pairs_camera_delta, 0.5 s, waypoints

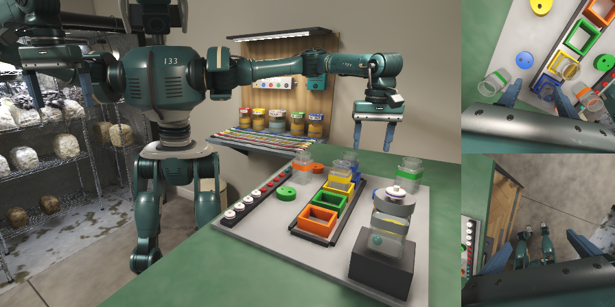R -386 -119 590, 3 94 33, -100 1 6, 110. L 386 -21 700, 2 94 33, -95 -8 31, 63. Base. Camera 390, -3 -94 -34

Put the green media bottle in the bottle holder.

R: position x=+0 y=+0 z=+0 | L: position x=+116 y=+16 z=+19 rotation rx=-1.1 ry=-38.0 rz=-13.4 | base forward=+0 left=+0 turn_left=+0.0
